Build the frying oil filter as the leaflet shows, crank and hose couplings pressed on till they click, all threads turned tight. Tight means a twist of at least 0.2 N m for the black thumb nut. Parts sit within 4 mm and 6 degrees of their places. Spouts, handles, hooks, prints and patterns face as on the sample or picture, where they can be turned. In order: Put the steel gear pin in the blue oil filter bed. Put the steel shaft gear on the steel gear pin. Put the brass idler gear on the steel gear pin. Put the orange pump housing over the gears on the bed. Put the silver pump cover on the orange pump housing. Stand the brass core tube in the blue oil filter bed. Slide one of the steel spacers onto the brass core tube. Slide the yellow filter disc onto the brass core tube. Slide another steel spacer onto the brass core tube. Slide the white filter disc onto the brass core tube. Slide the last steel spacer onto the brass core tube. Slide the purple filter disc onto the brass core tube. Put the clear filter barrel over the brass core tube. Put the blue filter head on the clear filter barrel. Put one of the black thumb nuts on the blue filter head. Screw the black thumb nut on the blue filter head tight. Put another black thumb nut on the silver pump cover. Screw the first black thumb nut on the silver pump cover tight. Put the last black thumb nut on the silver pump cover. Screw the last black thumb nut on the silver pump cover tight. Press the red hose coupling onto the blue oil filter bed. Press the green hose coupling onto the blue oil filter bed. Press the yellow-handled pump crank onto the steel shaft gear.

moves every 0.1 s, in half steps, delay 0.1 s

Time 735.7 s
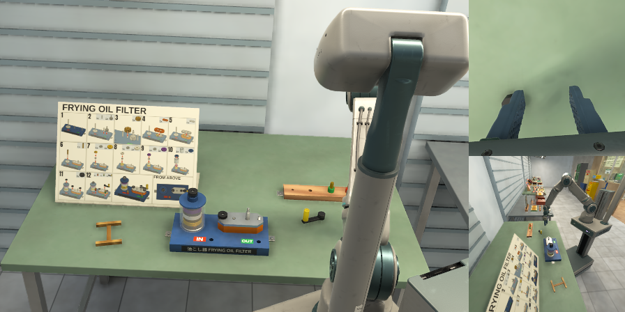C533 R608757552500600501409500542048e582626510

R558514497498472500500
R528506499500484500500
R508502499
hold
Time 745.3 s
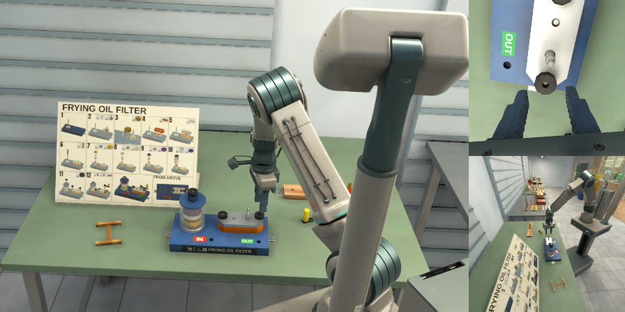C533 R526739553500600500458500591040e526618491

R500500500500390500500
R500500500500390502500
R502500500498390500500
R500500500498390500500
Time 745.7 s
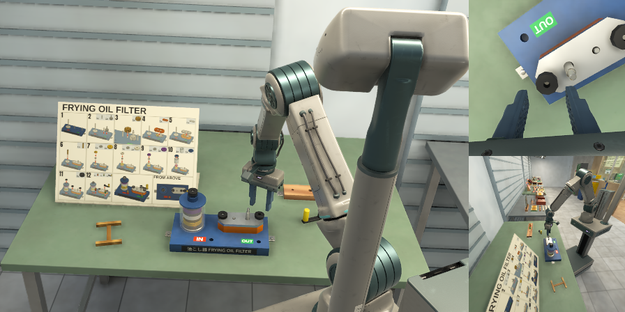C533 R526739553500600500404500529040e534616494

R498500500498390500500
R500500498498390502500
R500500498498390502500
R500500500500390500500e531500510
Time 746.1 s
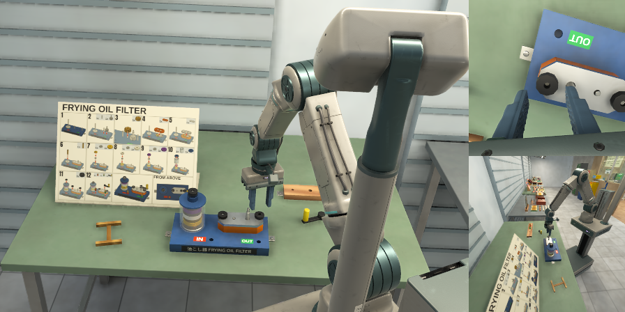C533 R526739553500600500414500449040e543615497

R500500500500390500500
R500500498498390502500
R502500500498390502500
R500502500500390502500
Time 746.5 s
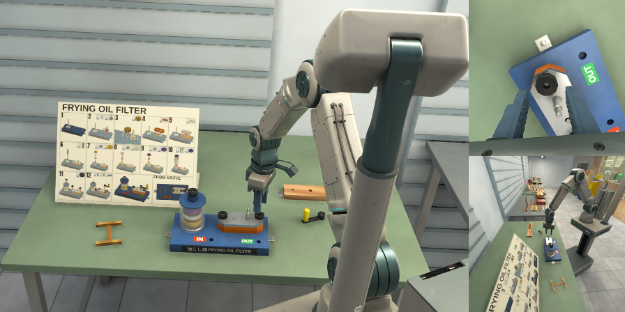C533 R526738553500600500470500404040e549615499

R498502500500390500500
R500500500500390500500
R500500500498390502500
R500500498498390502500
